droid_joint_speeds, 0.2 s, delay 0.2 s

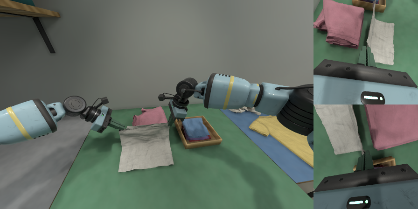R joints 130 29 -102 82 -75 69 -41, 602 -113 122, 6 25 -97, 100 1 7, 2. L joints 118 43 -93 85 126 -54 116, 599 127 122, 6 -73 -68, -100 -2 -7, 2. Torso joints 342. Base. Head -6 34. Camera 223 -9 501, 82 -8 -56, -10 -100 0

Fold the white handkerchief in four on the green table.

[0.08, 0.18, -0.09, 0.52, -0.42, -0.27, 0.39, 1.00, 0.04, 0.21, -0.09, 0.45, -0.37, 0.37, 0.13, 1.00, 0.000, 0.000, 0.000, 0.00, 0.00, 0.00]
